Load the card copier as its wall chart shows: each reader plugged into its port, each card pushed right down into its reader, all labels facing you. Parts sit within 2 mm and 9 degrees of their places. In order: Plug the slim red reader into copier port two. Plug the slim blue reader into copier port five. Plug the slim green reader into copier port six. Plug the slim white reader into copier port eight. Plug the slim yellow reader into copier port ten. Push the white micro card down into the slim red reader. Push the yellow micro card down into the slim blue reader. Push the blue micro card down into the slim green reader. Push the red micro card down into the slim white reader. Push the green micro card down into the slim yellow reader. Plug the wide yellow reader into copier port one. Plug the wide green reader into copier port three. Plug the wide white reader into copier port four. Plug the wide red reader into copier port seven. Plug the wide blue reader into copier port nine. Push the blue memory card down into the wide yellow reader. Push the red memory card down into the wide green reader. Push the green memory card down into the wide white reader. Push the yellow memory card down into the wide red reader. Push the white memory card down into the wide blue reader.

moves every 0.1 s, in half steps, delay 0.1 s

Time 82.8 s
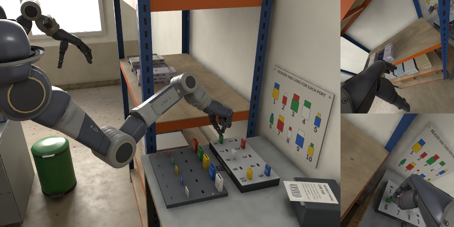C526 R542629476513599501598487516000t516541624i518551626m506545563r490542556l478542551e459604413 L405581529500600499414499448096t515512623i521394624m504394625r487393622l472396602e332588516

hold
hold
R498502498t501505498i500494498
R498504498t501500500i500499500
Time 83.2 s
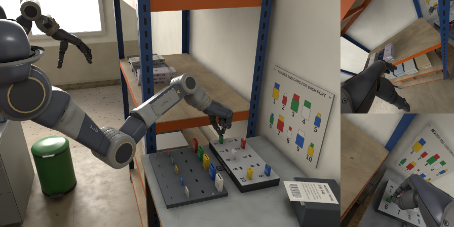C526 R542629476513599502598486516000t516541624i518551626m506545563r490542556l478542551e459604413 L405581529500600499414499448096t515512623i521394624m504394625r487393622l472396602e332588516

Rt500498500i500501500
Rt500497500i500502500
Rt500497500i500505500
R498498498t500494500i499512501m500499503r500499502l500499501
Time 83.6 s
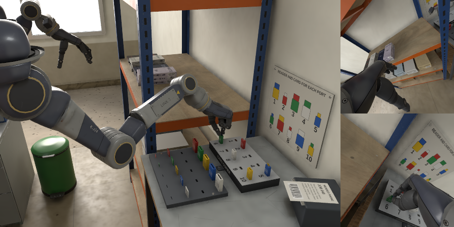C526 R542630476514599502598486516000t516538624i518552626m506545563r490542556l478542551e459604413 L405581529500600499414499448096t515512623i521394624m504394625r487393622l472396602e332588516

R498496498i498515500m500500506r500498506l501497503
R500494498t500498500i498509497m500500506r500499505l501498506
R501488496i499501499m500500502r500499503l501498505
R499484496t499500500i499497500m500500502r500500502l500500502
